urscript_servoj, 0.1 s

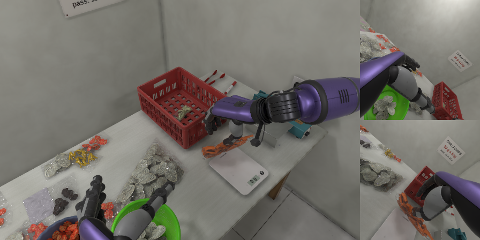R joints 75 50 -78 116 34 -69 65, 817 -265 168, 20 1 -98, 97 12 20, 51, tips 27 42 218, 37 120 219, 7 120 219, -22 119 213, -48 122 191. L joints 23 22 -20 142 5 -79 110, 730 179 371, 62 -73 -29, -74 -66 11, 168, tips 26 19 216, 37 -182 218, 7 -183 219, -22 -184 213, -49 -181 180. Torso joints 397. Camera 385 263 937, 56 -42 -71, -64 -77 -4
servoj([1.3136, 0.8745, -1.3670, 2.0330, 0.5919, -1.1986, 1.1368]) # right
rq_move(177) # right
set_thumb([0.027, 0.042, 0.218]) # right
set_index([0.037, 0.120, 0.219]) # right
set_middle([0.007, 0.120, 0.219]) # right
set_ring([-0.022, 0.119, 0.213]) # right
set_little([-0.048, 0.122, 0.191]) # right
servoj([0.3966, 0.3768, -0.3502, 2.4773, 0.0856, -1.3860, 1.9137]) # left
rq_move(0) # left
set_thumb([0.026, 0.019, 0.216]) # left
set_index([0.037, -0.182, 0.218]) # left
set_middle([0.007, -0.183, 0.219]) # left
set_ring([-0.022, -0.184, 0.213]) # left
set_little([-0.049, -0.181, 0.180]) # left
set_torso([0.397])

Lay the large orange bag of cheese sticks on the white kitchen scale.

servoj([1.2845, 0.8969, -1.3776, 2.0504, 0.5736, -1.1662, 1.1795]) # right
rq_move(185) # right
set_thumb([0.027, 0.048, 0.216]) # right
set_index([0.037, 0.118, 0.219]) # right
set_middle([0.007, 0.119, 0.219]) # right
set_ring([-0.022, 0.115, 0.212]) # right
set_little([-0.048, 0.118, 0.191]) # right
servoj([0.3960, 0.3775, -0.3490, 2.4776, 0.0872, -1.3835, 1.9137]) # left
set_thumb([0.026, 0.018, 0.216]) # left
